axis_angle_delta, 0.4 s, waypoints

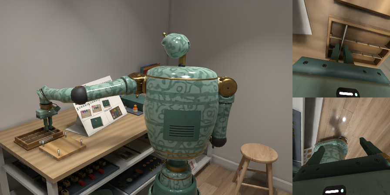R 351 -215 657, 0 0 -100, 0 -100 0, 110. L 58 757 893, 0 0 -100, -81 58 0, 14. Base. Camera -1321 116 1573, 94 5 -32, 6 -100 2

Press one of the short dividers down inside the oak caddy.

right position: 0.0 0.0 0.0
left position: 2.5 2.2 0.7; rotation: -0.61 0.79 0.05 0.1
